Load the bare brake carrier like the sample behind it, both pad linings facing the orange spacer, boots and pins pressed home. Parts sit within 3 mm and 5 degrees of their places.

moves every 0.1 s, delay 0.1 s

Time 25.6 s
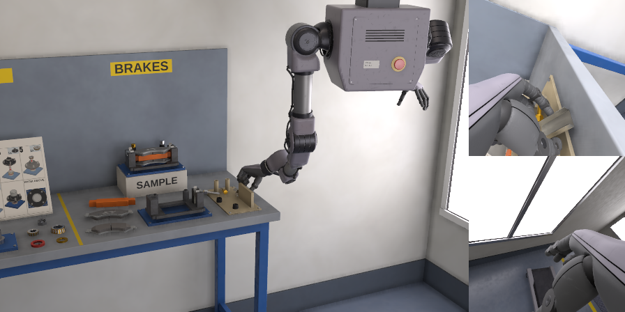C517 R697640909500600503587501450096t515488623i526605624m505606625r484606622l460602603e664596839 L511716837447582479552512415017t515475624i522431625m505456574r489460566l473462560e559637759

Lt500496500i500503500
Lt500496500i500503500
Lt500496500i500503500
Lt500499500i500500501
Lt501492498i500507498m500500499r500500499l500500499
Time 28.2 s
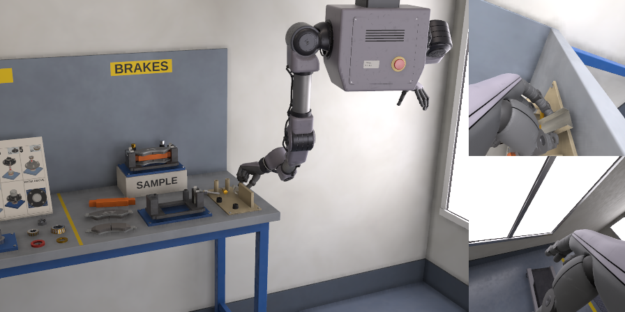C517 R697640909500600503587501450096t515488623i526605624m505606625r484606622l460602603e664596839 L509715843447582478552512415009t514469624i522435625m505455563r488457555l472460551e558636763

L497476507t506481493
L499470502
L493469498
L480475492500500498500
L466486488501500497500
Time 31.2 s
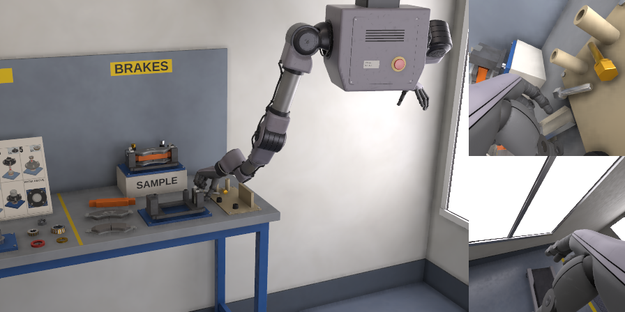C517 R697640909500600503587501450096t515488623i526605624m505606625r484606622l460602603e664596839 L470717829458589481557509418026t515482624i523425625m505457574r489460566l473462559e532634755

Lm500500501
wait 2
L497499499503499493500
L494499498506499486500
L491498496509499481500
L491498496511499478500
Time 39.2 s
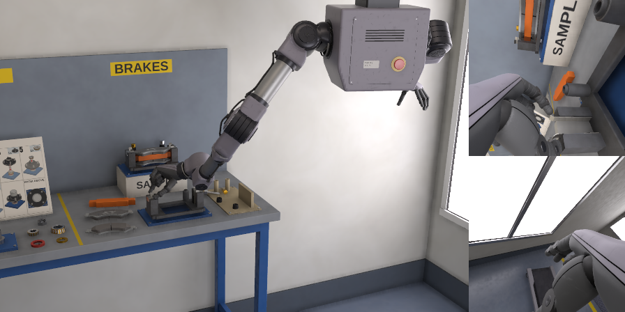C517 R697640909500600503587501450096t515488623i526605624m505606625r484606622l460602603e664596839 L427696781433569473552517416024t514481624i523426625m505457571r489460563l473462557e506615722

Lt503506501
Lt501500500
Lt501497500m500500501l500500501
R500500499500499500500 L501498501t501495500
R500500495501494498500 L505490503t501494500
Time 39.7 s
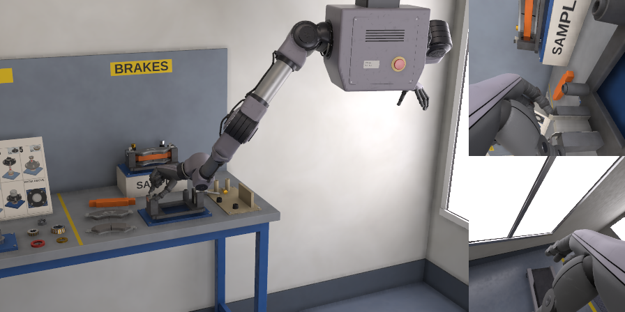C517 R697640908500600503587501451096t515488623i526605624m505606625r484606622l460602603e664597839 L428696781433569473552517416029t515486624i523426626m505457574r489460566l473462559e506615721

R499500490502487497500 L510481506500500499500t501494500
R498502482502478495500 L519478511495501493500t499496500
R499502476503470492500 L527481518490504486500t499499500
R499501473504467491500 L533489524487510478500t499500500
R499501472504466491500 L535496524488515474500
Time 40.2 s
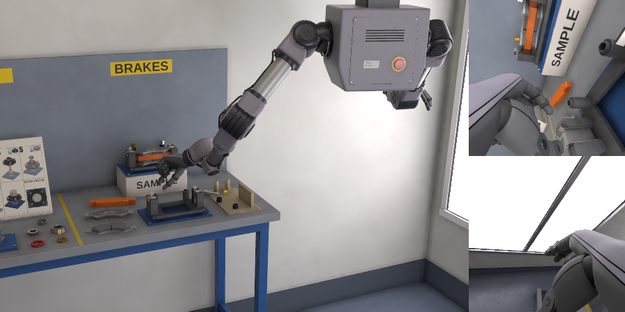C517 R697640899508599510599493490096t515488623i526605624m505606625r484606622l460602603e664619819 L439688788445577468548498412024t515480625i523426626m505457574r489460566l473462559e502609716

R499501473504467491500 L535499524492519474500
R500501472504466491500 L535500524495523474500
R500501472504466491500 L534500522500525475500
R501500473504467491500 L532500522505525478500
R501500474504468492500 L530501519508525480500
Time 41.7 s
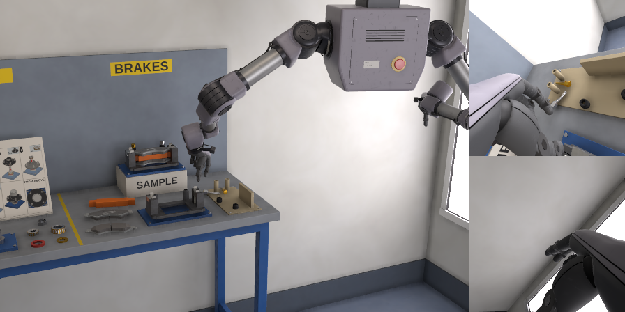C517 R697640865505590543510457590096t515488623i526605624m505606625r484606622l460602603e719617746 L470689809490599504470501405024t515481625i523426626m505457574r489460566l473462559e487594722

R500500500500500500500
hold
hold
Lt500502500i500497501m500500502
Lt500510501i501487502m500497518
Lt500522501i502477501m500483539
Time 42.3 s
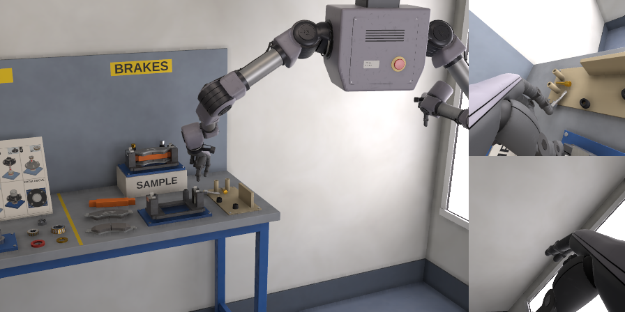C517 R697640865505590543510457590096t515488623i526605624m505606625r484606622l460602603e719617746 L470689809490599504470501405026t515481625i523424626m505457576r489460566l473462559e487594722

Lt500527499i502477499m500452547
Lt500522497i502481497m500439532
Lm500454512
Lm500478500
hold
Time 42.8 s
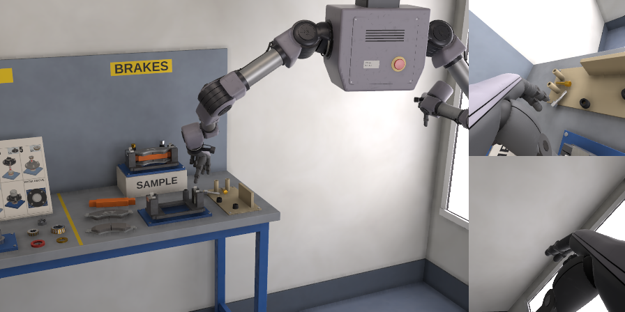C517 R697640865505590543510457590096t515488623i526605624m505606625r484606622l460602603e719617746 L470689809490599504470501405096t515511623i526397625m505397626r489460566l473462559e487594722

hold
hold
B504504506
B511512517
B520521531
B528530542
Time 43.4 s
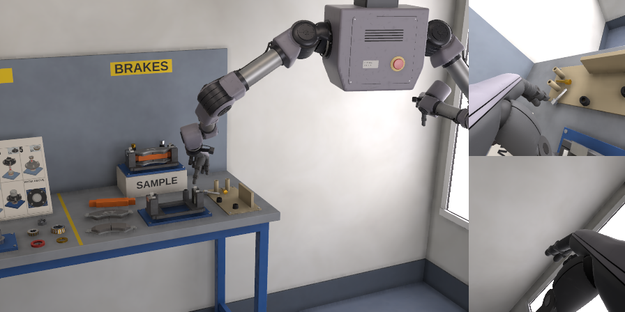C517 R691640870504590543507457590096t515488623i526605624m505606625r484606622l460602603e714617754 L465689807490599503473501404096t515512623i526396625m505394625r489460566l473462559e483594719

B534538553
B539544561
B543549568
B545551571
B544550569
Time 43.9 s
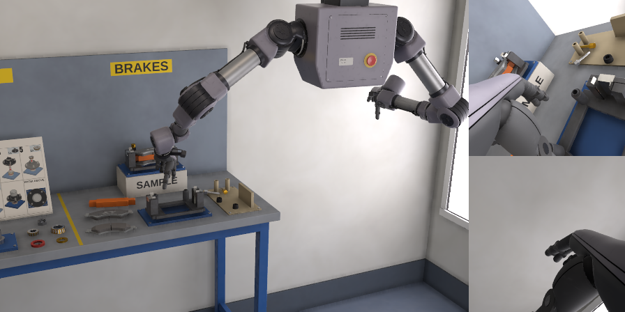C517 R638640899495590543489457589096t515488623i526605624m505606625r484606622l460602603e684617792 L431689790489599501494501400096t515512623i526396625m505394625r489460566l473462559e466594707

B543549569
L499500500 B540546564
B535540556
B529532545
B522524534
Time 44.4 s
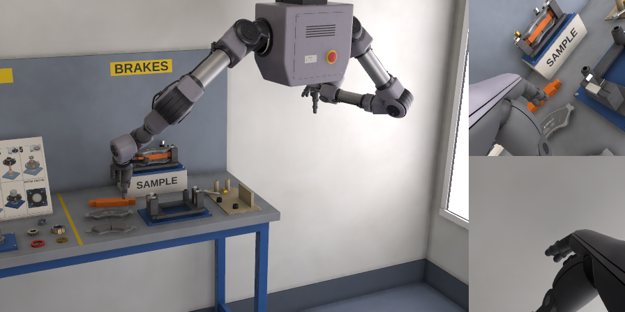C517 R576640917485590541469457585096t515488623i526605624m505606625r484606622l460602603e647617821 L399689763489599499516501401096t515512623i526396625m505394625r489460566l473462559e453594692

B514515522
hold
hold
hold
hold
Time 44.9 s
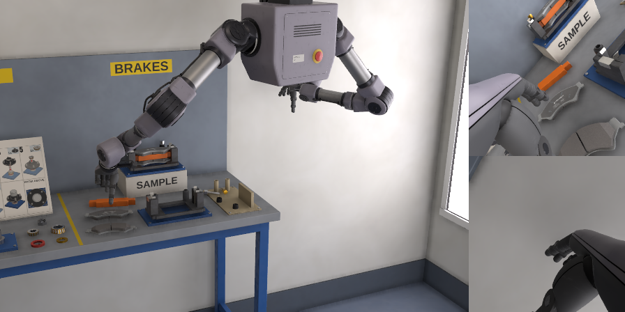C517 R562640919483590540464457583096t515488623i526605624m505606625r484606622l460602603e640617826 L394689756490599498521501402096t515512623i526396625m505394625r489460566l473462559e451594689

hold
hold
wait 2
L500504500t500493501i500502500m500502500
L500510500t500489501i500505500m500506500
L500517500t500487501i499508500m500509500
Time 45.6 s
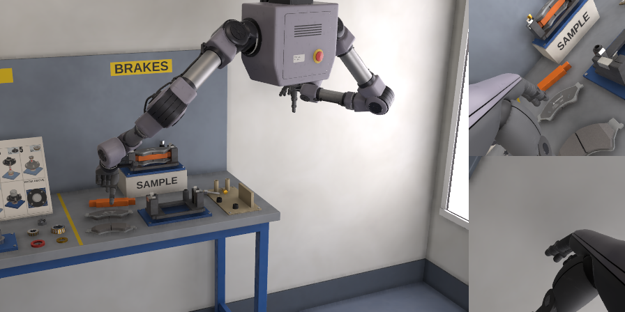C517 R562640918483590540464457583096t515488623i526605624m505606625r484606622l460602603e640617826 L393691756490599498521501402093t515506624i525400626m505396625r489460566l473462559e452596690

L499522500i499508499m500511500
L499525500t500493500i499509499m500511500
L500524501t500494500i500504500m500505500
L500519500499500500500i500505500m500505500
L500513500t500495500m500501500
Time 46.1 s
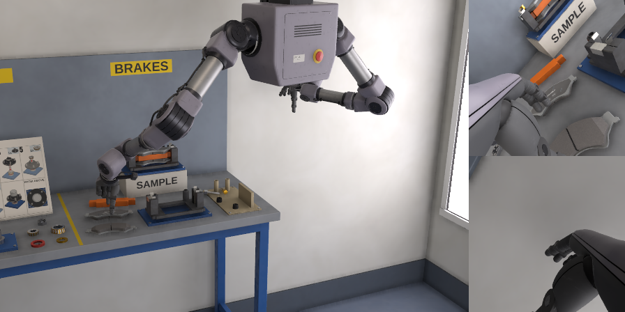C517 R562640919483590540464457583096t515488623i526605624m505606625r484606622l460602603e640617826 L393701757490599499521501402070t515495624i524410625m505409625r489460566l473462559e457608697

L500507500t500489500i500506500m500505500r500500498l500500499
Lt500500501i500501500m500502500r500500501l500501500
Lt500503500m500502500r500500501
Li500498500r500500501
L499501500
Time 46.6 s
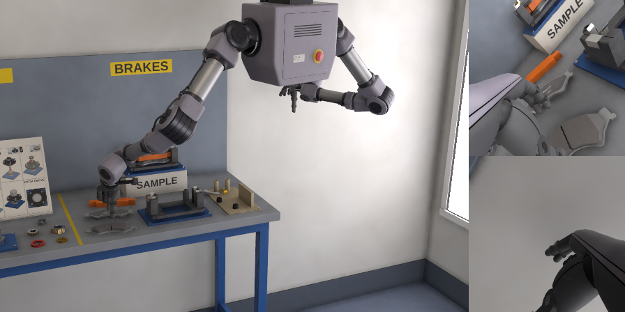C517 R562640919483590540464457583096t515488623i526605624m505606625r484606622l460602603e640617826 L393704756490599498521500402065t515493624i524413625m505412625r489460566l473463559e458609698

L498508500t500501500
L498517500
L498525500
L498526500
L498522500
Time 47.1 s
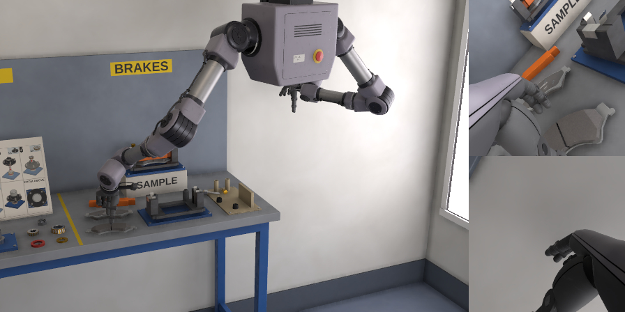C517 R562640918483590540464457583096t515488623i526605624m505606625r484606622l460602603e640617826 L392712756490599498521500402066t515494624i524413625m505412625r489460566l473463559e458616706

L499517500
L500509499500500500500
L500503500
hold
Lt500498500i500502500m500502500
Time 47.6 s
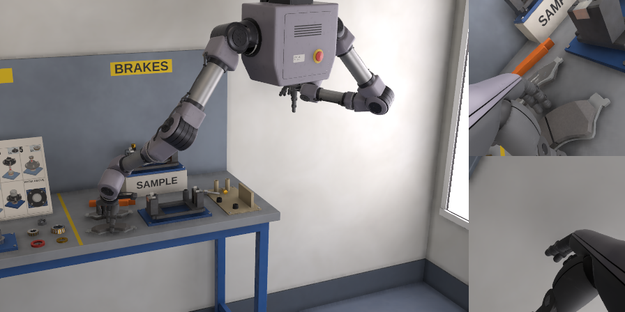C517 R562640918483590540464457583096t515488623i526605624m505606625r484606622l460602603e640617826 L392718756490599498521500402066t515494624i524413625m505412625r489460566l473463559e458618710

Lt500495500i499505500m500505500
Lt500495500m500505500
Lt500495500i500505500m500505500
Lt500496500i500505500m500505500
Lt500496500i500505500m500505500
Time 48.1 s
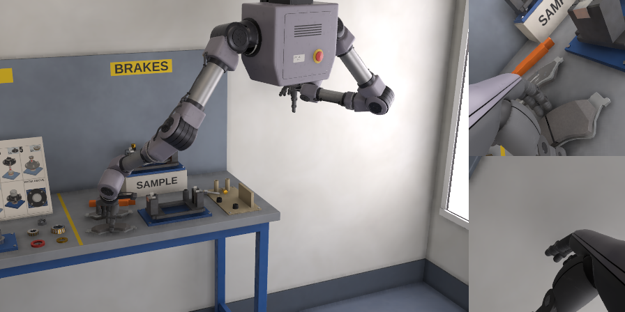C517 R562640919483590540464457583096t515488623i526605624m505606625r484606622l460602603e640617826 L392718756490599498521500402053t515488624i524419625m505419625r489460566l473463559e458618710

Lt500496500i500505500m500505500
Lt500496500i500505500m500505500
Lt500496500i500505500m500505500
Lt500496500i500505500m500505500
Lt500496500i500505500m500505500
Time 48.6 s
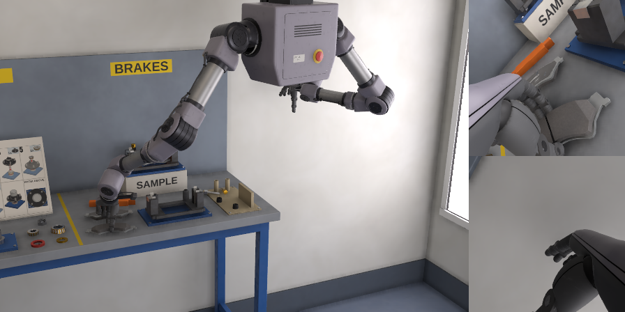C517 R562640919483590540464457583096t515488623i526605624m505606625r484606622l460602603e640617826 L392717756490599498521500402041t515482624i523426625m505426625r489460566l473463559e458618710

Lt500496500i500499500m500500499
Lt500493499i500503499m500503499
Lt501480496i499510498m500510497r500500497l500499498
Lt503469491i499518496m500517495l500500497
Lt503467489i498519495m500518494r500500497
Lt504465488i498519495m500519493r500500497l500500498
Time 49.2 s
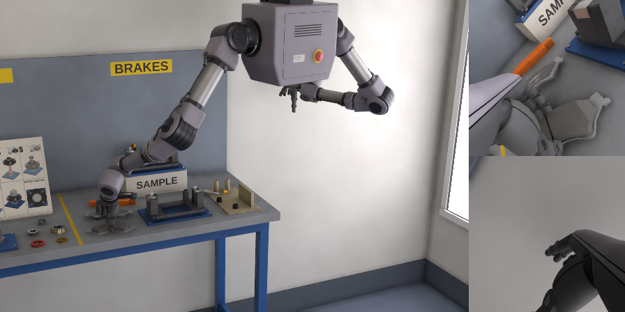C517 R562640919483590540464457583096t515488623i526605624m505606625r484606622l460602603e640617826 L392718756490599498521500402036t515480624i523428625m505428625r489460563l473463557e458618710

Lr500500497l500500498
Lr500500497l500500498
Lr500500497l500500498
hold
L500498500r500499497l500499498
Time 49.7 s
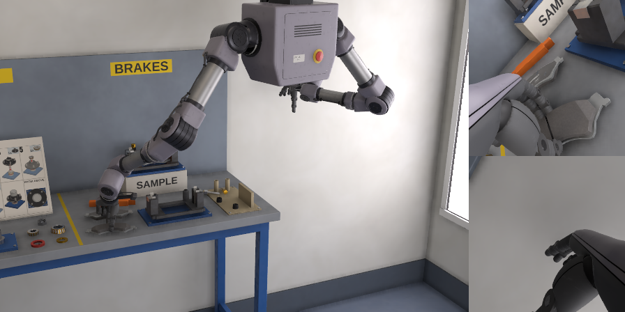C517 R562640919483590540464457583096t515488623i526605624m505606625r484606622l460602603e640617826 L392718756490599498521500402036t515479624i523428625m505428625r489460559l473463554e458618710

L500490500
L501478500
L504461503500499500500r500499499l500499498
L512447508
L525444517500498499500
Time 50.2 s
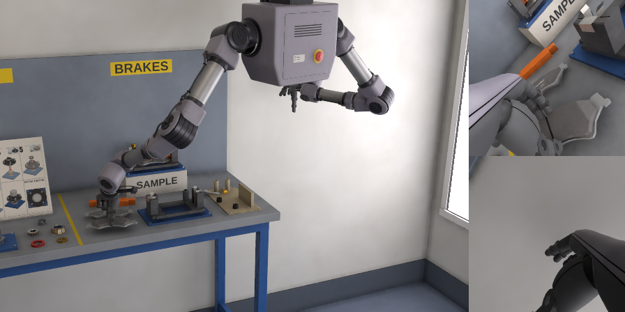C517 R562640919483590540464457583096t515488623i526605624m505606625r484606622l460602603e640617826 L393706757490599498522500403036t515479624i523428625m505428625r488458556l473461552e459610698

L535448524501496499500
L544455530501495499500r500499500l500499500
L546463531501495499500
L550469533501495498500
L552476534501494498500
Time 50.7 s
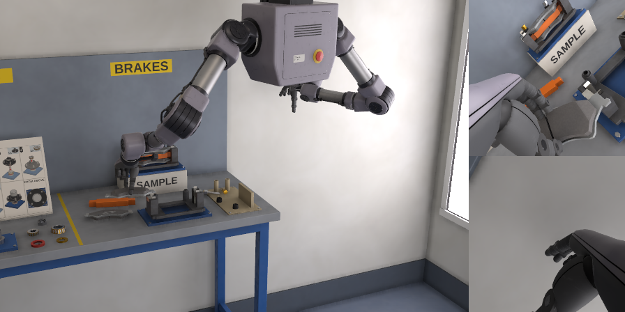C517 R562640918483590540464457583096t515488623i526605624m505606625r484606622l460602603e640617826 L414683770491600497529500404036t515479624i523428625m505428625r488457556l472460551e467604686

L552485535501494499500
L552493536501495499500
L550508534501495499500
L544521529501496499500
L531528520500497499500
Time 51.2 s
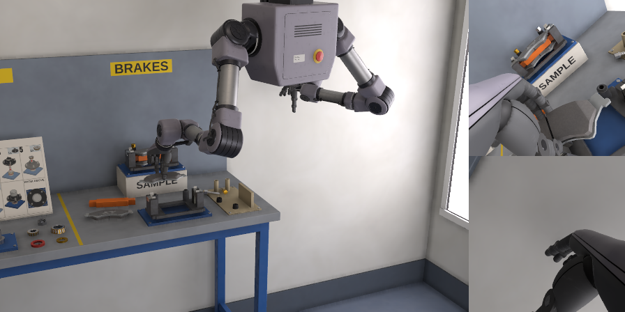C517 R562640919483590540464457583096t515488623i526605624m505606625r484606622l460602603e640617825 L443683789493600498539501408036t515479624i523428625m505428625r488457556l472460551e507626707

L515526510500499499500
L504516503
L501505500
hold
hold
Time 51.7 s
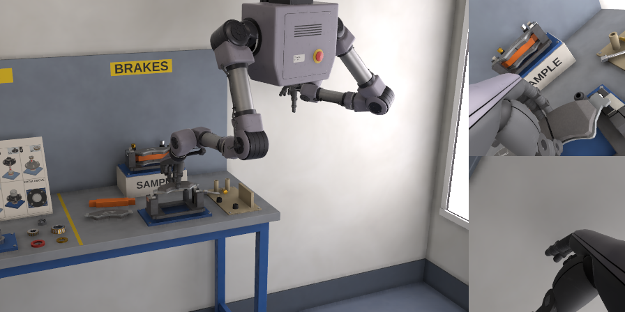C517 R562640919483590540464457583096t515488623i526605624m505606625r484606622l460602603e640617826 L447690791494600498540500408036t515479624i523428625m505428625r488457556l472460551e514628714

L498505500
L498511500500500499500
L498511500
L498508500
L498506499499500501500
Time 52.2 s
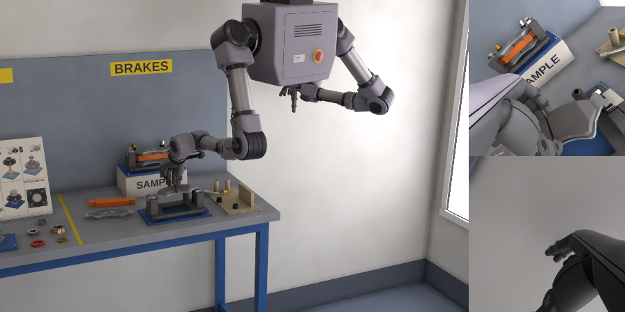C517 R562640918483590540464457583096t515488623i526605624m505606625r484606622l460602603e640617826 L446695791495600498540500408036t515479624i523428625m505428625r488457556l472460551e512629714

L499506499
L501509501499500502500
L501514501498500503500
L501519501
L500521500
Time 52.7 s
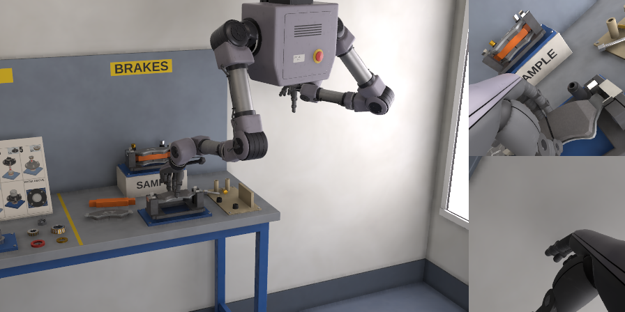C517 R562640919483590540464457583096t515488623i526605624m505606625r484606622l460602603e640617826 L446701791492600496540499408036t515479624i523428625m505428625r488457556l472460551e514630718

L499519500500500501500
L500518500t503473492i499514496m500514495
L500511500t501491498i500505499m500505499
Lt500501500i500499500m500499500
hold
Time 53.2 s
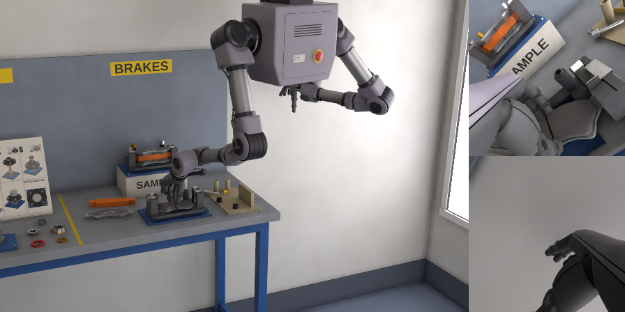C517 R562640919483590540464457583096t515488623i526605624m505606625r484606622l460602603e640617826 L446710791491599496540500408037t515480624i523428625m505428625r488457556l472460551e513631720

Li500499500m500499500
L500500500t500500499i500499500m500499500
Lt500502500i500497500m500497500
Lt500506500i501493500m500493500r500501503l500501502
Lt500509500i501491500m500491500r500502506l500501504
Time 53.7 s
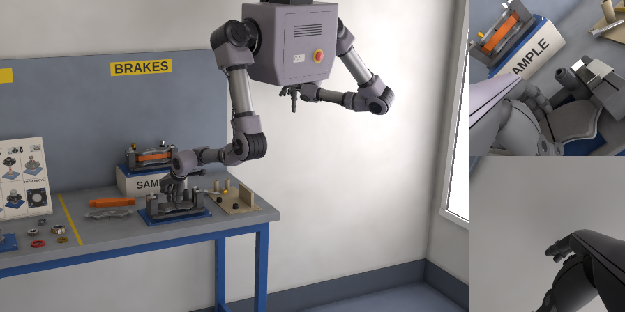C517 R562640919483590540464457583096t515488623i526605624m505606625r484606622l460602603e640617826 L446710791491599496540500408045t515484624i523423625m505423626r488457557l472460551e513631720

Lt500508500i501491500m500491500r500503507l500501504
Li500495500m500495500r500501506l500501505
Ll500501504
Lr500500503l500501504
hold
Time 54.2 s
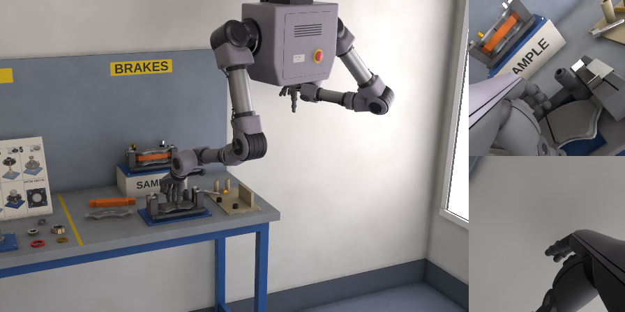C517 R562640919483590540464457583096t515488623i526605624m505606625r484606622l460602603e640617826 L446710791491599495540499408061t515491624i524415625m505415626r489460566l473462560e513631720

Lt500499500
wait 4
L501500500
hold
hold
hold
L501488500
L499476501t500498500i500502500m500502500
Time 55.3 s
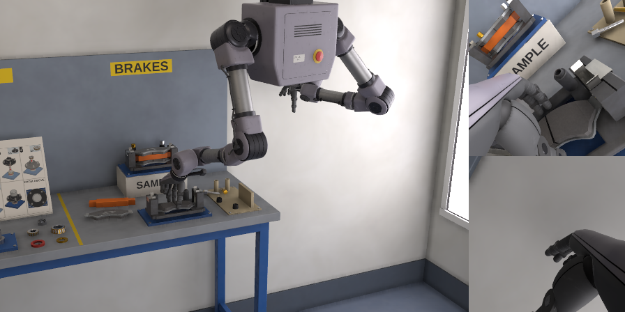C517 R562640919483590540464457583096t515488623i526605624m505606625r484606622l460602603e640617826 L446710791491599495540499408061t515491624i524415625m505415626r489460566l473462560e514631720

L487466506500501501500t500496500
L472464511500503501500t501484499i499508500m500508499r500500498l500500498
L456474517499505502500t500497500i500501500m500502500r500500499l500500499
L444486521499507503500t500502500m500499500r500500501l500500501
L440496523499507503500m500497500r500500501l500500501
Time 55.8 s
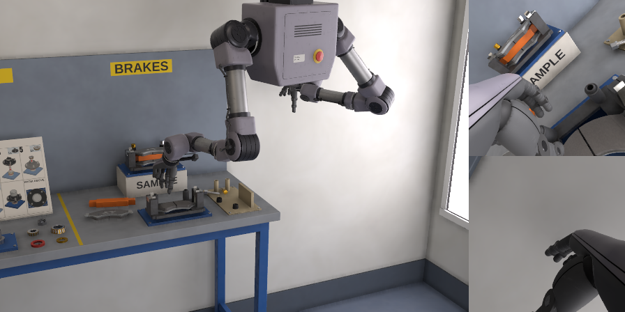C517 R562640918483590540464457583096t515488623i526605624m505606625r484606622l460602603e640617826 L433695796488599495535500406047t516482624i524420625m505420625r489460565l473462558e498633721

L439500522499507503500i500499500
L439504522499507503500t500502500
L440507522500507503500
L440512522500507503500
L445515520499506503500
